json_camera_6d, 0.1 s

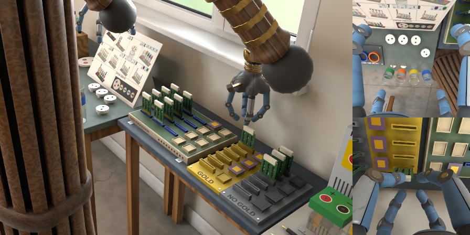R 247 -3 1381, -5 87 50, 5 -50 87, 39, tips 0 -29 179, 29 0 179, 0 29 178, -29 0 179. L -283 -356 1566, -5 85 53, 100 8 -4, 195, tips 0 110 179, 110 0 179, 0 -110 179, -110 0 179. Base. Camera 791, 5 -86 -50
{"right": {"position": [0.247, -0.003, 1.381], "rotation": [-0.998, -0.066, 0.023, 0.053, -0.495, 0.867], "gripper": 0.039, "thumb": [0.000, -0.029, 0.179], "index": [0.029, 0.000, 0.179], "middle": [0.000, 0.029, 0.178], "ring": [-0.029, 0.000, 0.179]}, "left": {"position": [-0.283, -0.356, 1.566], "rotation": [0.071, -0.529, 0.846, 0.996, 0.078, -0.035], "gripper": 0.195, "thumb": [0.000, 0.110, 0.179], "index": [0.110, 0.000, 0.179], "middle": [0.000, -0.110, 0.179], "ring": [-0.110, 0.000, 0.179]}, "base": [0.000, 0.000, 0.000]}

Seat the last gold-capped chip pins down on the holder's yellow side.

{"right": {"position": [0.228, -0.012, 1.397], "rotation": [-0.997, -0.005, -0.083, -0.069, -0.500, 0.863], "gripper": 0.039, "thumb": [0.000, -0.030, 0.179], "index": [0.029, 0.000, 0.178], "middle": [0.000, 0.029, 0.178], "ring": [-0.030, 0.000, 0.178]}, "left": {"position": [-0.283, -0.356, 1.567], "rotation": [0.071, -0.528, 0.846, 0.996, 0.077, -0.036], "gripper": 0.195, "thumb": [0.000, 0.110, 0.179], "index": [0.110, 0.000, 0.179], "middle": [0.000, -0.110, 0.179], "ring": [-0.110, 0.000, 0.179]}, "base": [0.000, 0.000, 0.000]}
